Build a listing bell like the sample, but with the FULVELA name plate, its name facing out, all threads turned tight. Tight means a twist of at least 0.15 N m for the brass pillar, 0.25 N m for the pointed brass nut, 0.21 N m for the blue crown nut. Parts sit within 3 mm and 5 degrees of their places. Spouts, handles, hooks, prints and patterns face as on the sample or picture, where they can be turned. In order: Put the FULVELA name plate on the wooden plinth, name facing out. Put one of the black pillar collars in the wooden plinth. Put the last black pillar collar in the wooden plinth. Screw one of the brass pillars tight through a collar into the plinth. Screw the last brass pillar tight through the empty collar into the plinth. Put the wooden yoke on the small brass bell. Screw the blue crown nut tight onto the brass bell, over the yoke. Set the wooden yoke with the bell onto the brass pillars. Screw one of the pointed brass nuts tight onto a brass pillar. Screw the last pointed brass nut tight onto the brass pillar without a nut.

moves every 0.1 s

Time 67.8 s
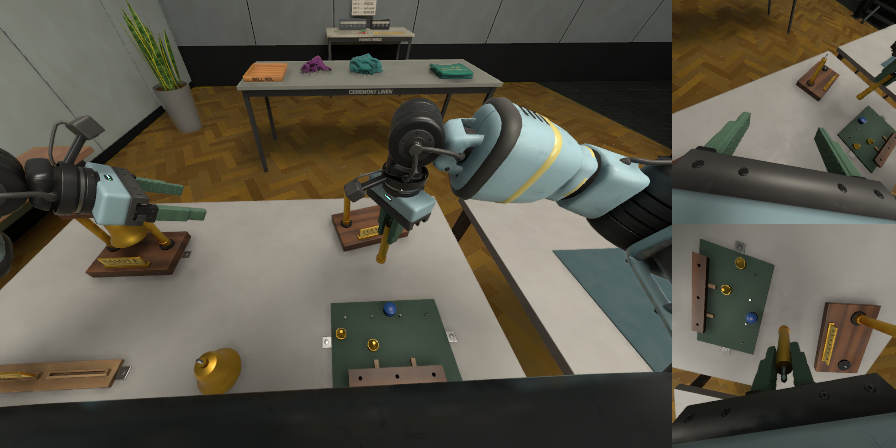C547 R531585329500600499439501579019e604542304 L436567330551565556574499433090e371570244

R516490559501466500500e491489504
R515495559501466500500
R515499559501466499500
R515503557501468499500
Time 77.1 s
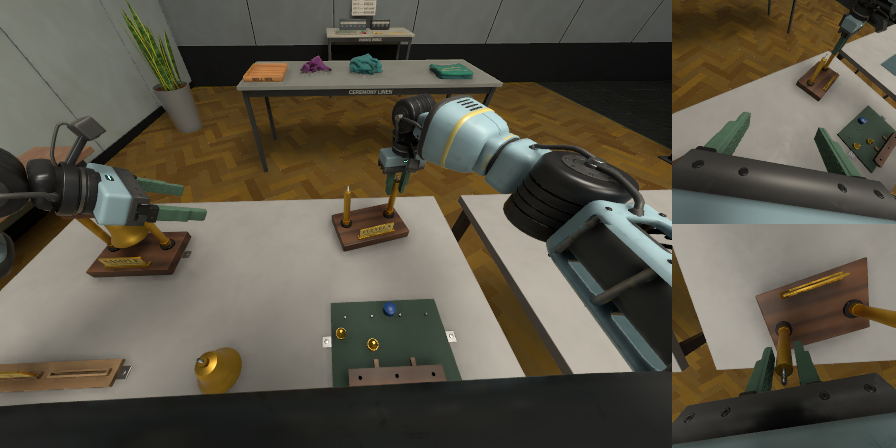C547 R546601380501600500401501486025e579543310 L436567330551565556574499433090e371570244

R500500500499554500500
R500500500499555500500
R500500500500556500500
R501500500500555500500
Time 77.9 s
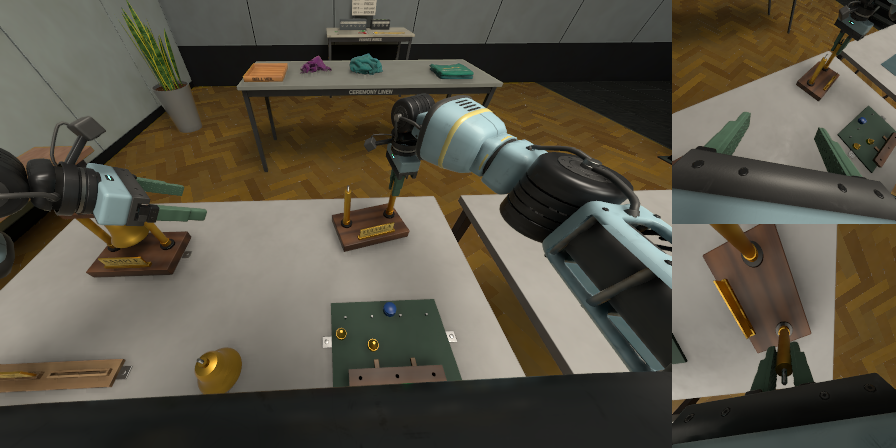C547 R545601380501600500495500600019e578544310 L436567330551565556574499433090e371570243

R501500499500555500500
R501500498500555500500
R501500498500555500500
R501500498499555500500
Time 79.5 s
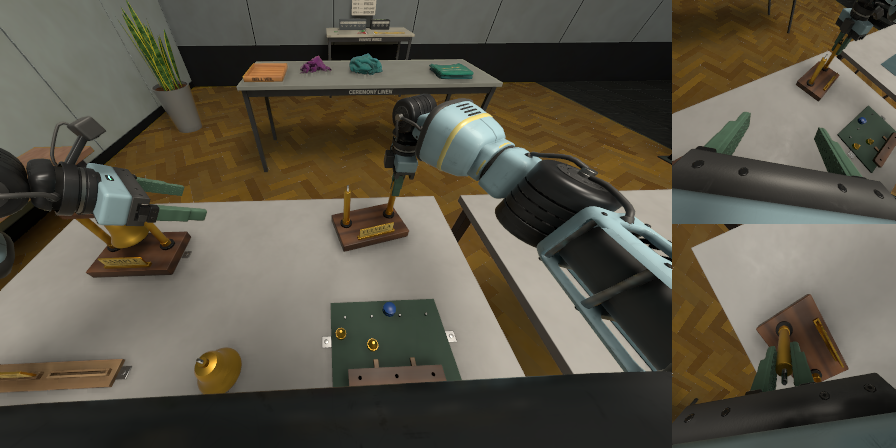C547 R546601380501600500487500401019e578546310 L436567330551565556574499433090e371570243

R498500499500551500500
R498500499500541500509
R498500499500504500500
R498500500500466500500
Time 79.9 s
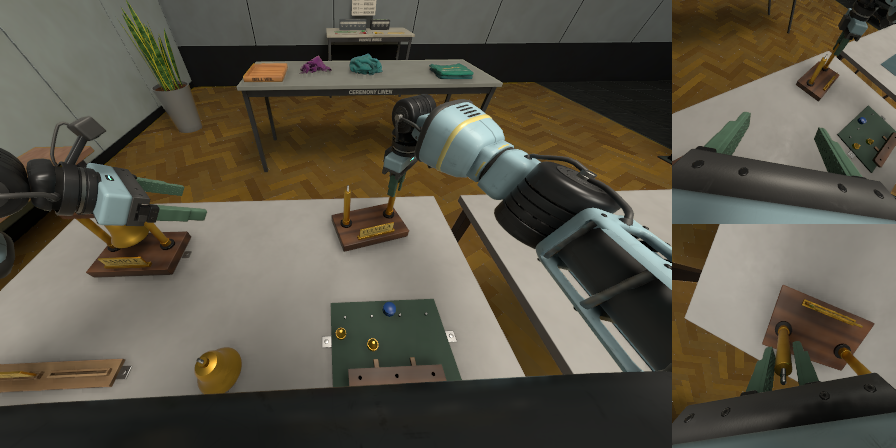C547 R545601380500600500443500418028e578547310 L436567330551565556574499433090e371570244

R500500500500448500500
R500500500500445500500
R501500500500445500500
R500500500500445500500
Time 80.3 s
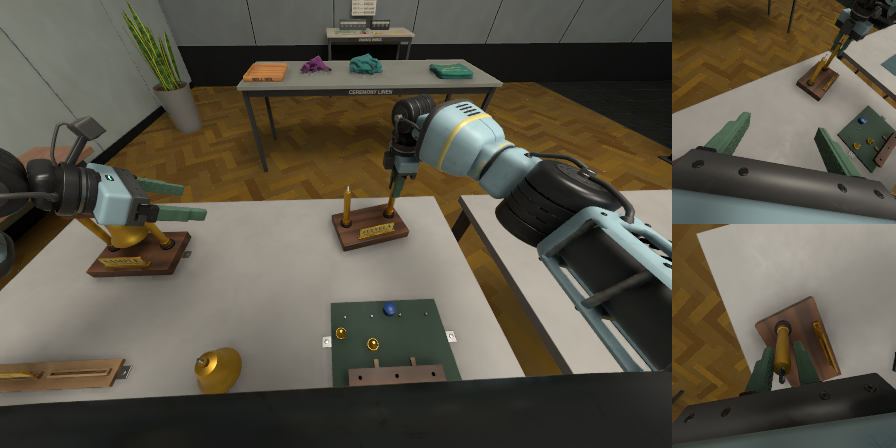C547 R546601380501600499519499402028e578546310 L436567330551565556574499433090e371570244

R500500500500445500500
R500500500500444500500
R500500500500444500500
R500500500500445500500
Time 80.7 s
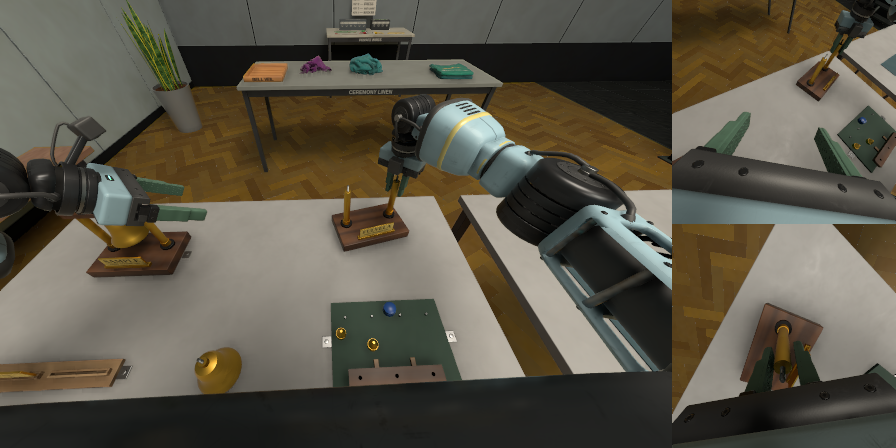C547 R546601380501600499580499440028e578546310 L436567330551565556574499433090e371570244

R500500500500445500500
R500500500500445500500
R500500500500445500500
R500500500500445500500
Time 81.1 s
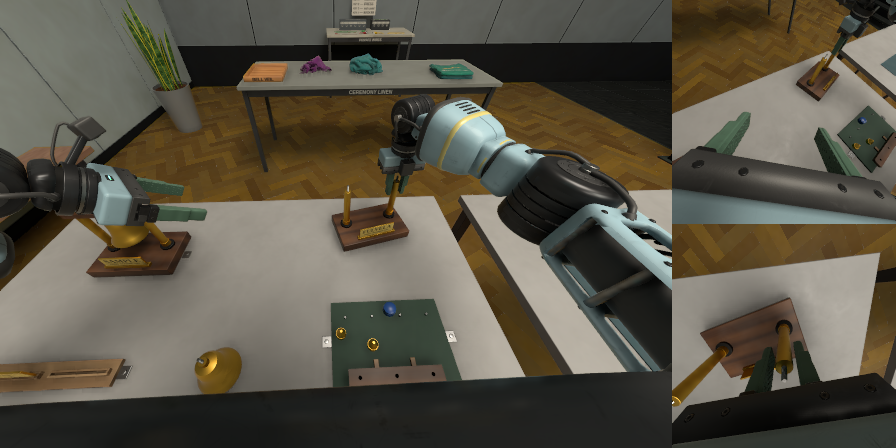C547 R546601380501600499596499528028e578545310 L436567330551565556574499433090e371570244

R500500500500445500500
R500500500500445500500
R500500500499445500500
R500500501499445500500
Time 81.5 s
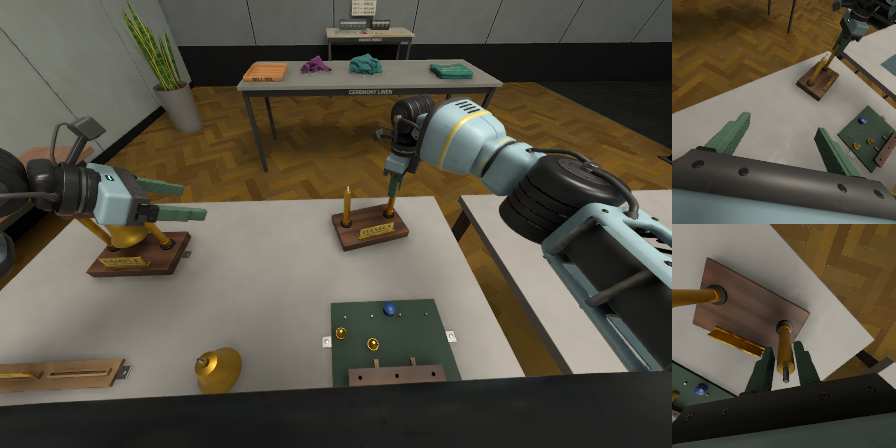C547 R546601380501600499544500590028e578544310 L436567330551565556574499433090e371570244

R500500501500445501500
R500500500500445501500
R500500500500445500500
R500500500500445500500
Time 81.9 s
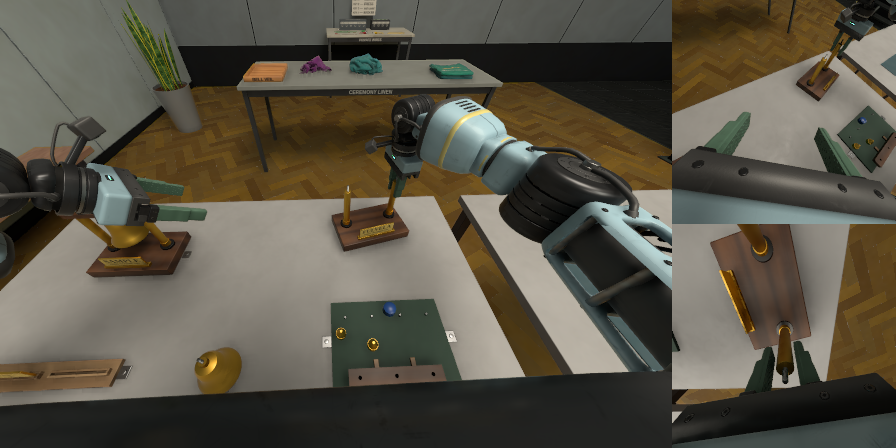C547 R546601380501600499463501593028e578544310 L436567330551565556574499433090e371570244

R500500500500445500500
R500500500500445500500
R500500500500445500500
R500500500500445500500
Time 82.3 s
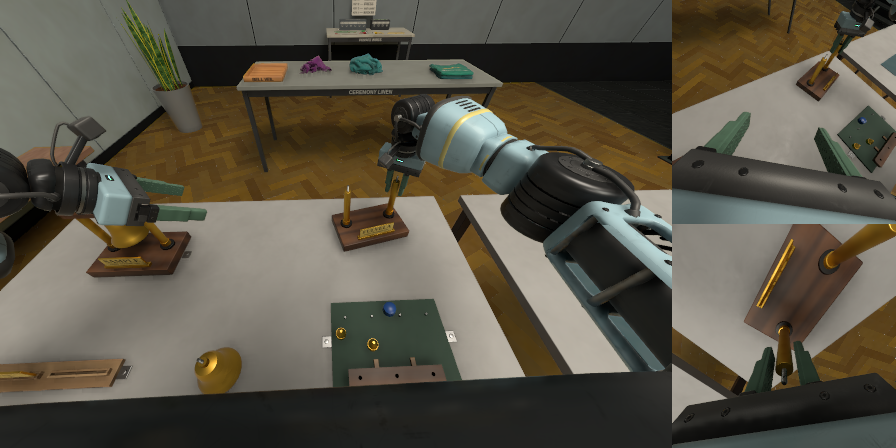C547 R546601380501600500407501536028e578544310 L436567330551565556574499433090e371570244

R500500500500448500500
R500500500499454500500
R500500500499472500500
R500500500500490500500
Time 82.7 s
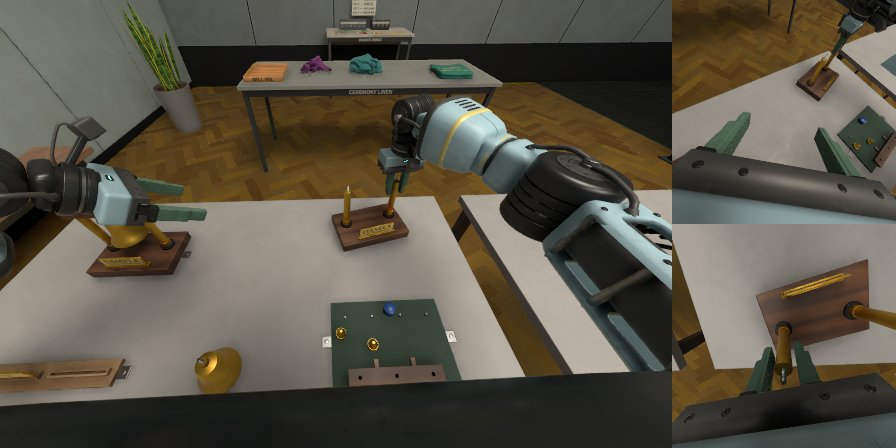C547 R546601380501600499404500473028e578543310 L436567330551565556574499433090e371570244

hold
hold
R500500499500524500488
R500500500500547500500
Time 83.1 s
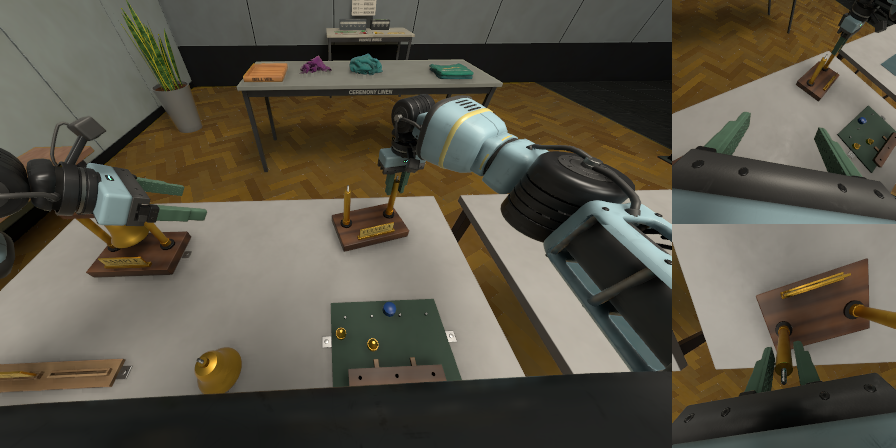C547 R546601380501600499401501485023e578543310 L436567330551565556574499433090e371570244

R500500500500554500500
R500500500500555500500
R500500500500555500500
R500500500500555500500
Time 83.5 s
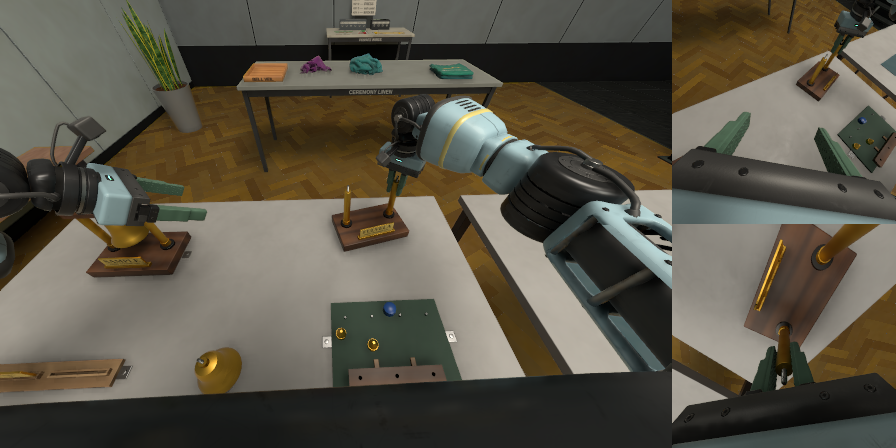C547 R545601380501600499422501562019e578544310 L436567330551565556574499433090e371570244

R501500500500555500500
R501500500500555500500
R501500499500556500500
R501500499500555499500
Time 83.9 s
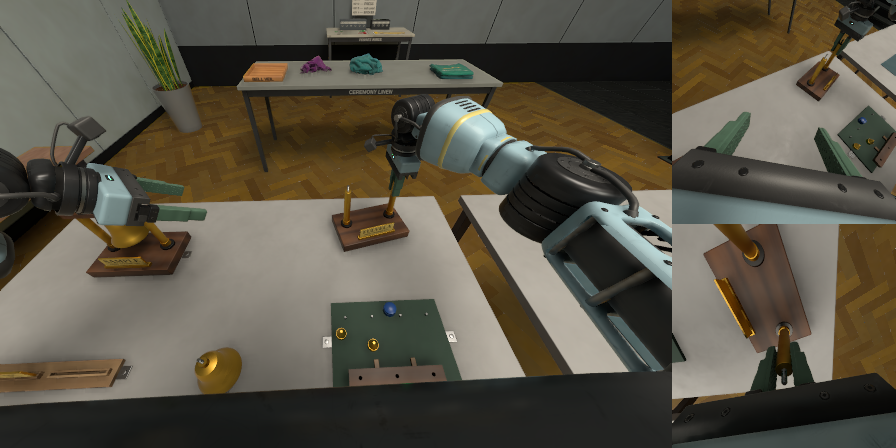C547 R545601380501600499483501599019e578544310 L436567330551565556574499433090e371570243

R501500499500555499500
R501500498500555499500
R501500498500555500500
R501500498499555500500
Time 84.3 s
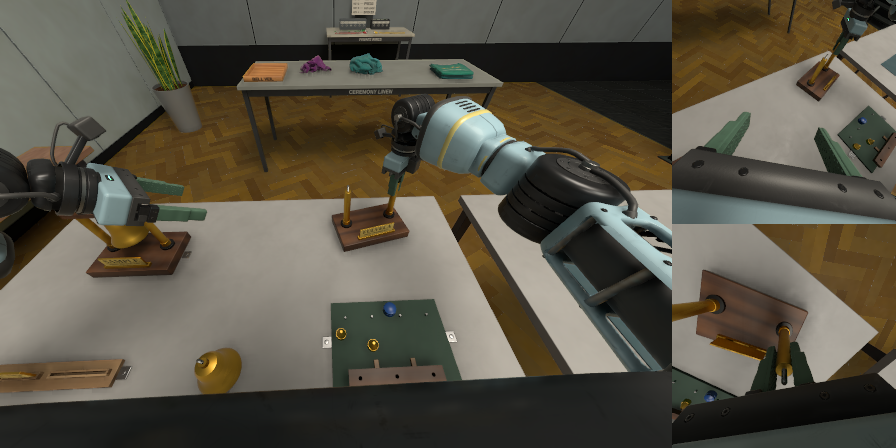C547 R545601380501600500569500572019e578544310 L436567330551565556574499433090e371570243

R501500497499555500500
R501500497499555500500
R500500497499556500500
R500500497499555500500
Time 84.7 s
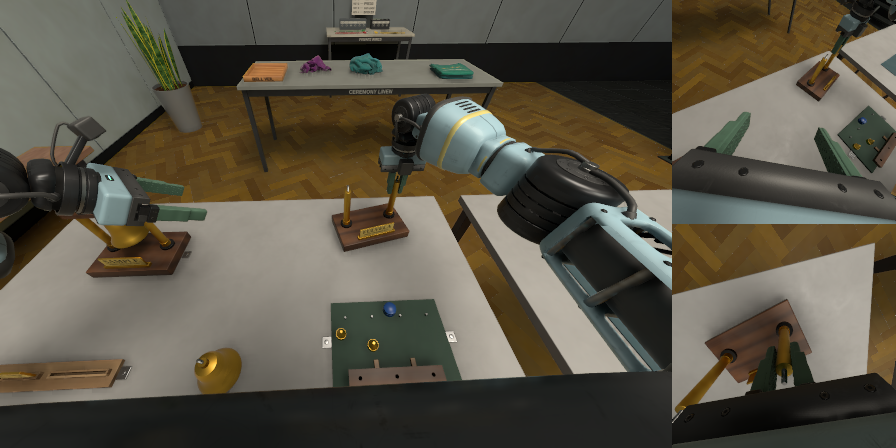C547 R546601380501600500600499497019e578545310 L436567330551565556574499433090e371570243

R500500497499555500500
R499500497499555500500
R499500497499555500500
R499500497499555500500
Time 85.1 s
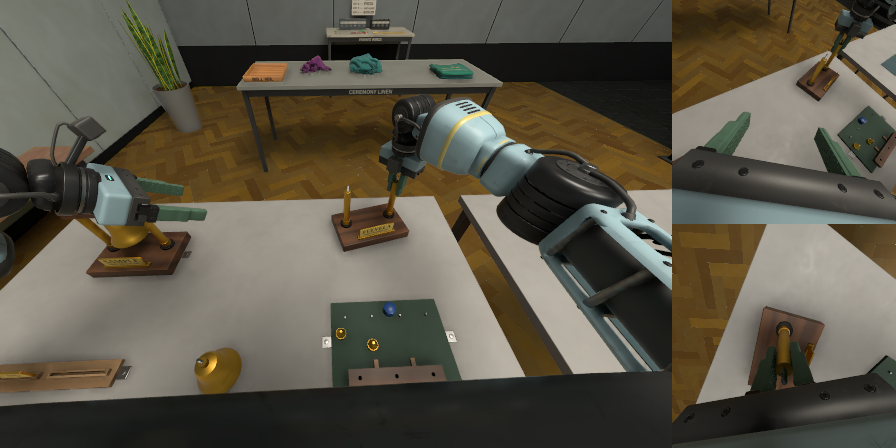C547 R546601380501600500565499424019e578545310 L436567330551565556574499433090e371570243

R499500497499555500500
R498500498500555500500
R498500498500554500500
R498500498500554500500
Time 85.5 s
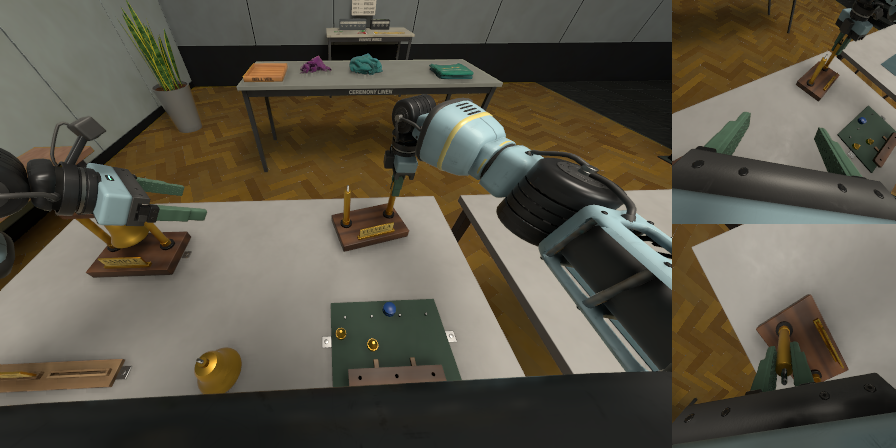C547 R546601380501600500488500401019e578546310 L436567330551565556574499433090e371570243

R498500499500553500500
R498500499500543500510
R498500499500506500509
R499500500500467500500
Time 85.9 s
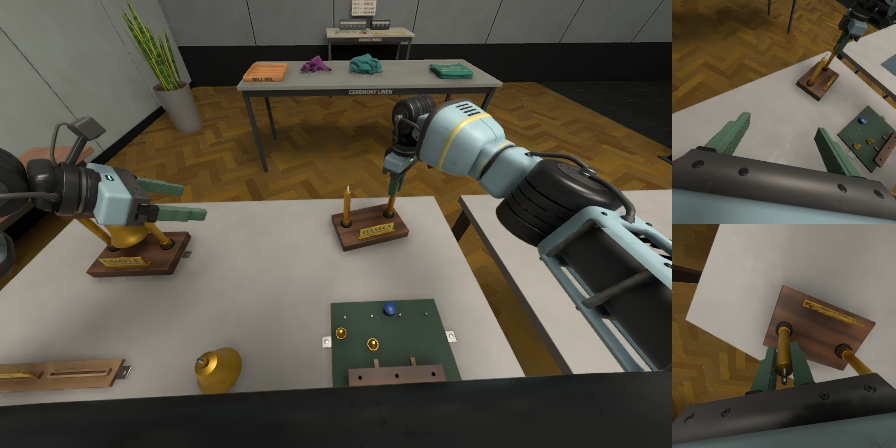C547 R546601380501600500441500419019e578546310 L436567330551565556574499433090e371570244

R498500500500448500500
R498500499500444500500
R500500500500444500500
R501500500500444500500
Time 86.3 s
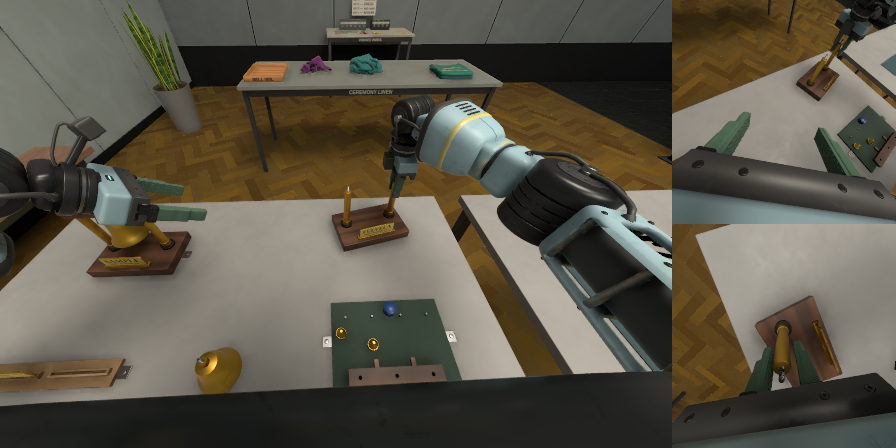C547 R546601380501600500518499402028e578546310 L436567330551565556574499433090e371570244

R500500500500444500500
R500500500500445500500
R500500500500445500500
R500500500500445500500
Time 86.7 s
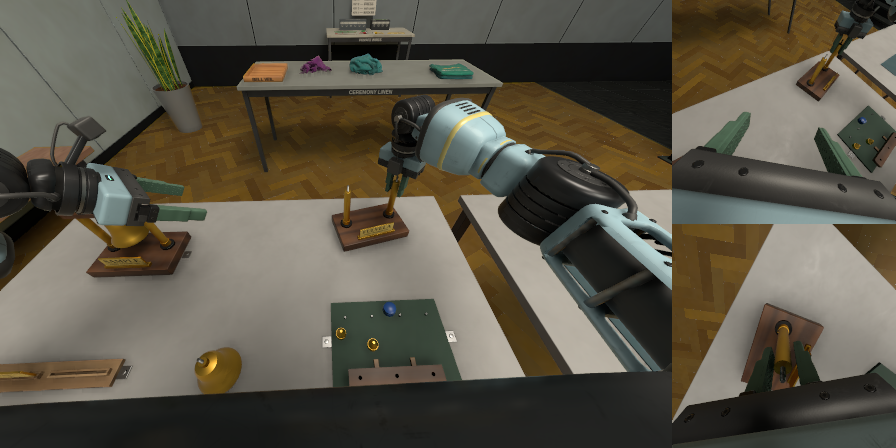C547 R546601380501600499585499447028e578545310 L436567330551565556574499433090e371570244

R500500500500445500500
R500500500500445500500
R500499500500445500500
R500499500500445500500
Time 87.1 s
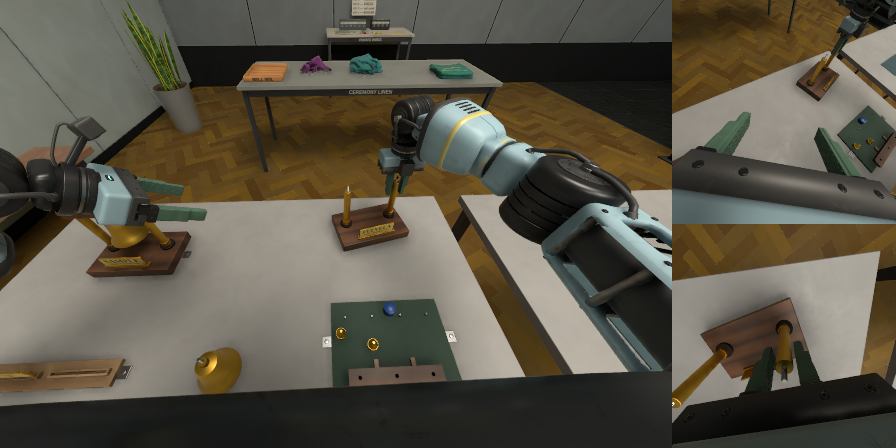C547 R546601380501600499596499527028e578544310 L436567330551565556574499433090e371570244

R500500501500445500500
R500501501500445500500
R500500500499445500500
R500500499499445500500
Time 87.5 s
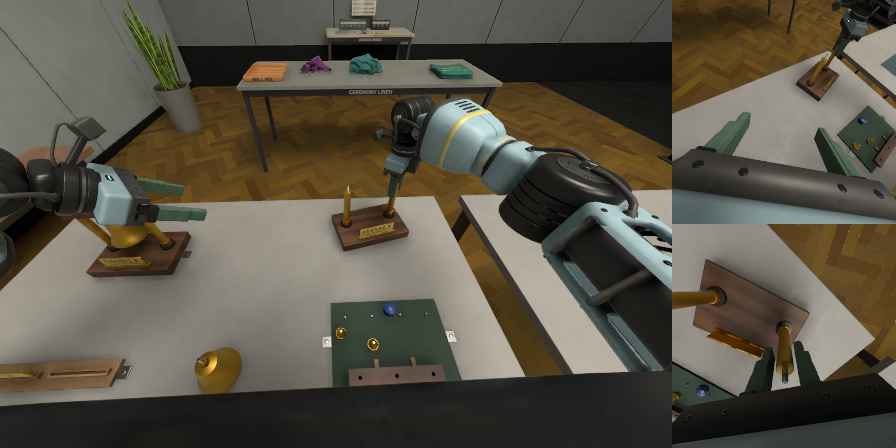C547 R546601380501600499545500589028e578544310 L436567330551565556574499433090e371570244

R500500500500445500500
R500500500500445501500
R500500500500445501500
R500500500500445500500
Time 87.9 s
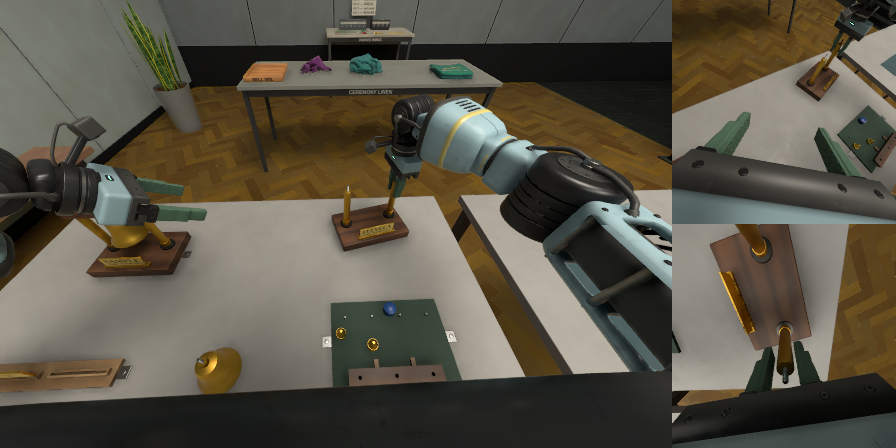C547 R546601380501600499465501594028e578544310 L436567330551565556574499433090e371570244

R500500500500445500500
R500500500500446500500
R500500500500454500500
R500500500500465500500
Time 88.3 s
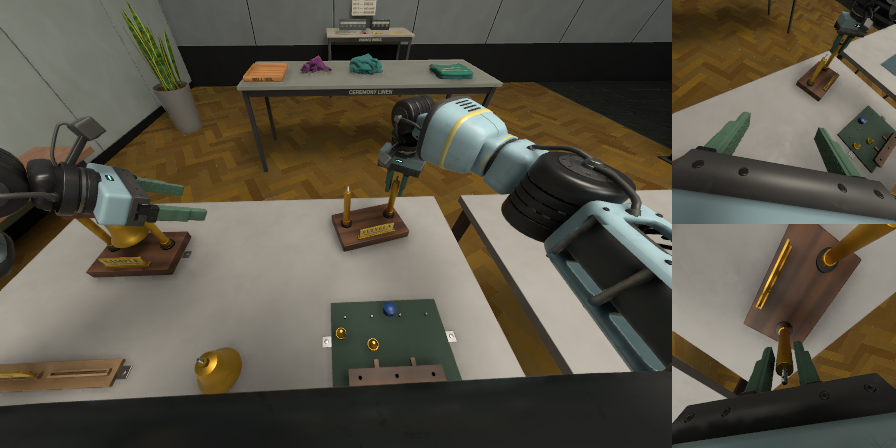C547 R546601380501600500409501542028e578543310 L436567330551565556574499433090e371570244

R500500500500480500500
hold
hold
hold
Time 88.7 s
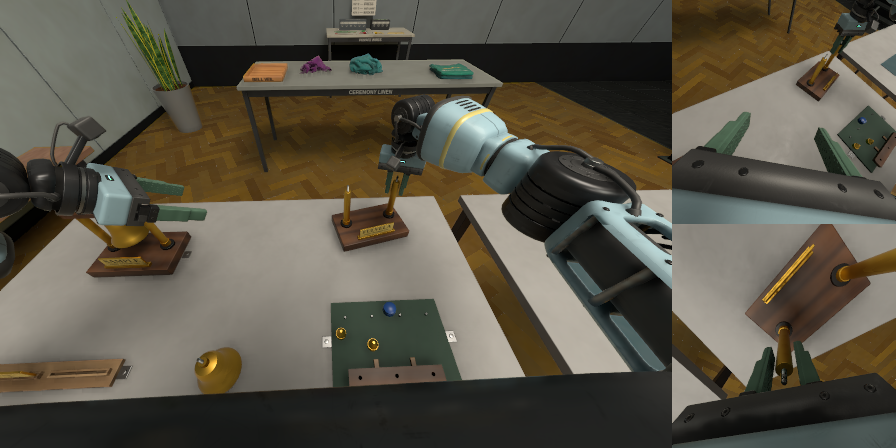C547 R546601380501600500403501525028e578543310 L436567330551565556574499433090e371570244

R500500500500523500488
R500500500500546500500
R500500500500555500500
R500500500500555500500
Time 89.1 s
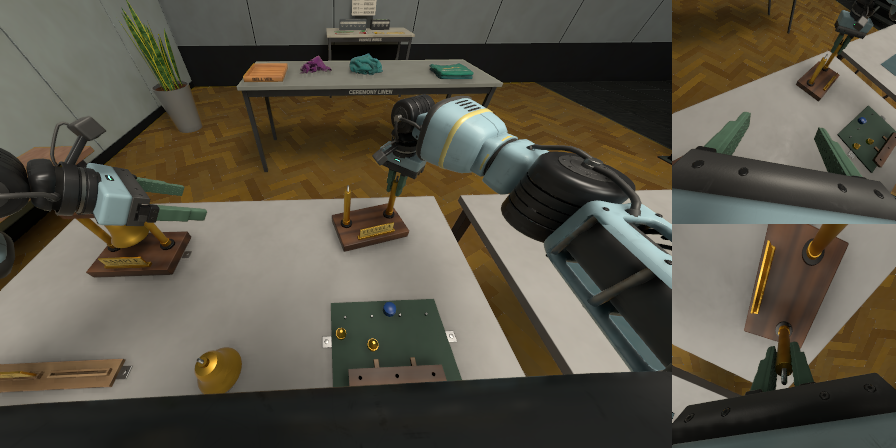C547 R545601380501600500430501572019e578543310 L436567330551565556574499433090e371570244

R501500500500555500500
R501500499500555500500
R501500499500555500500
R501500499500555500500
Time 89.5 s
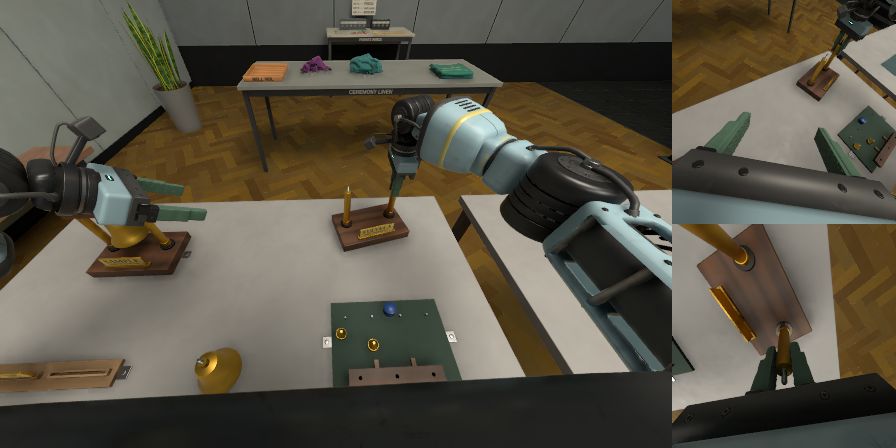C547 R545601380501600500506500600019e578544310 L436567330551565556574499433090e371570243

R501500499500555500500
R501500498500555500500
R501500498500555500500
R501500498500555500500
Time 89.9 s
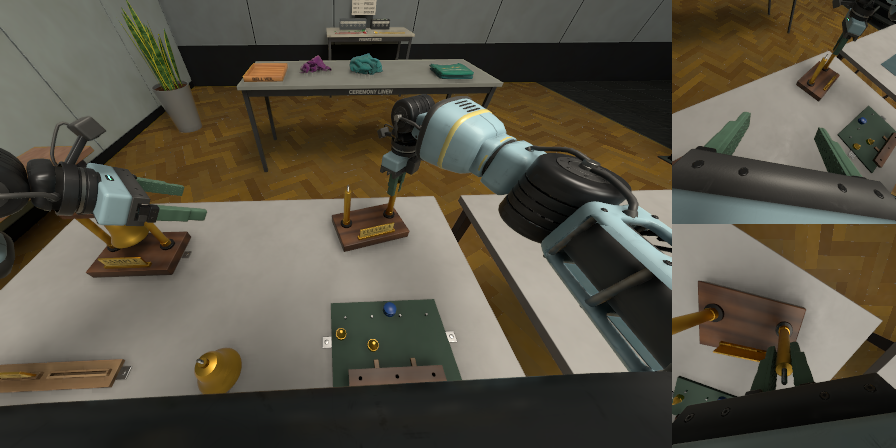C547 R546601380501600499577500563019e578544310 L436567330551565556574499433090e371570243

R500500498500556500500
R500500497500555500500
R500500497500555500500
R500500497500553500500
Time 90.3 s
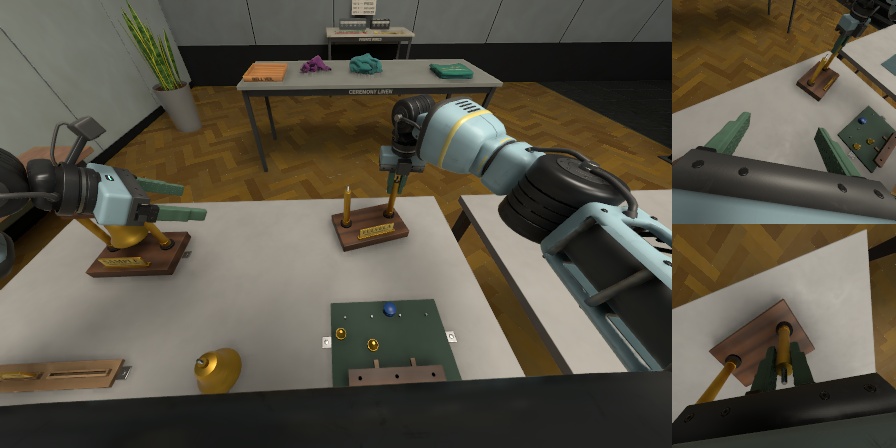C547 R546601380501600500599499485019e578544310 L436567330551565556574499433090e371570243

R500500497499540500500
R499500498499527500491e499505499
R499500497500524500500
R499500497500524500500
